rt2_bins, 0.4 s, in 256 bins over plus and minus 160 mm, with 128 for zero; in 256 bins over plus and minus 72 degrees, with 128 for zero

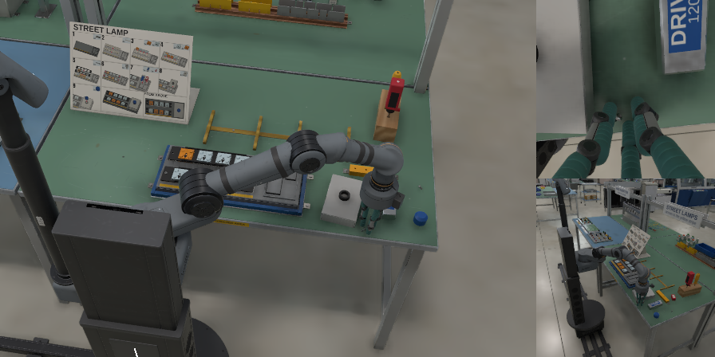R 307 -593 17, 0 1 -100, 58 -82 -1, 21. Base. Camera -784 -386 1453, 65 6 -76, 13 -99 3

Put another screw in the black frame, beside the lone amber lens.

0 128 128 123 128 128 128 212 128 128 128
